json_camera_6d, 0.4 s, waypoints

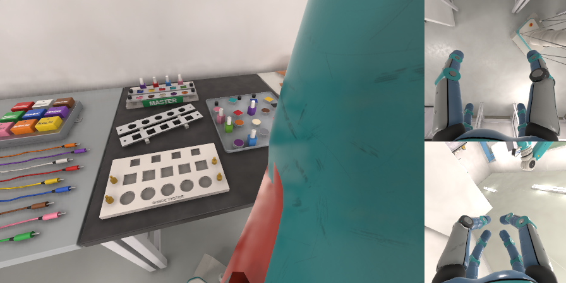R -294 -288 -80, -73 20 -66, 42 -63 -65, 26, tips 0 -20 123, 20 0 123, 0 20 123, -20 0 123. L -458 124 -338, 0 71 71, 50 -61 61, 126, tips 0 73 123, 73 0 123, 0 -73 123, -73 0 123. Base. Head -60 45. Camera 376, 0 -71 -71
{"right": {"position": [-0.294, -0.288, -0.080], "rotation": [0.548, 0.748, -0.376, 0.415, -0.633, -0.653], "gripper": 0.026, "thumb": [0.000, -0.020, 0.123], "index": [0.020, 0.000, 0.123], "middle": [0.000, 0.020, 0.123], "ring": [-0.020, 0.000, 0.123]}, "left": {"position": [-0.458, 0.124, -0.338], "rotation": [-0.866, -0.353, 0.354, 0.500, -0.612, 0.613], "gripper": 0.126, "thumb": [0.000, 0.073, 0.123], "index": [0.073, 0.000, 0.123], "middle": [0.000, -0.073, 0.123], "ring": [-0.073, 0.000, 0.123]}, "base": [0.000, 0.000, 0.000], "head": [-1.047, 0.784]}

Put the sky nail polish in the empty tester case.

{"right": {"position": [-0.245, -0.265, -0.013], "rotation": [0.272, 0.960, 0.065, 0.704, -0.152, -0.694], "gripper": 0.026, "thumb": [0.000, -0.020, 0.123], "index": [0.020, 0.000, 0.124], "middle": [0.000, 0.020, 0.124], "ring": [-0.020, 0.000, 0.124]}, "left": {"position": [-0.458, 0.124, -0.338], "rotation": [-0.866, -0.353, 0.354, 0.500, -0.612, 0.613], "gripper": 0.126, "thumb": [0.000, 0.073, 0.123], "index": [0.073, 0.000, 0.123], "middle": [0.000, -0.073, 0.123], "ring": [-0.073, 0.000, 0.123]}, "base": [0.000, 0.000, 0.000], "head": [-1.047, 0.784]}
